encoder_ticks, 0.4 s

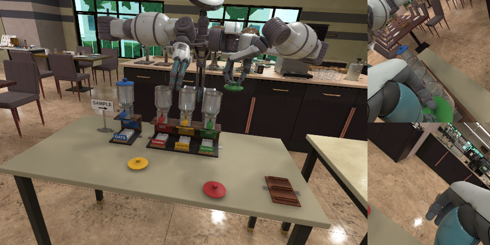R joints 116 35 -89 112 49 -85 73, 749 -30 1125, 15 -11 -98, 99 6 14, 67, tips 21 14 153, 30 101 155, 6 101 155. L joints 105 62 -73 109 122 -77 -56, 590 211 1128, -1 -5 -100, 19 98 -5, 10, tips 22 -43 153, 31 -71 155, 6 -75 154. Torso joints 482. Base. Camera 1546 116 1316, -91 -13 -41, -16 98 6
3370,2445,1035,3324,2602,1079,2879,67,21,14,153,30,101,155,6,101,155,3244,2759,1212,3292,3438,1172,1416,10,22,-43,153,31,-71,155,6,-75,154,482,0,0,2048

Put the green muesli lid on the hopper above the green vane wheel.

3315,2423,1027,3218,2558,1015,3023,64,21,16,153,30,100,155,6,100,155,3249,2690,1207,3338,3395,1230,1531,0,24,-60,148,30,-61,151,6,-68,151,483,0,0,2048
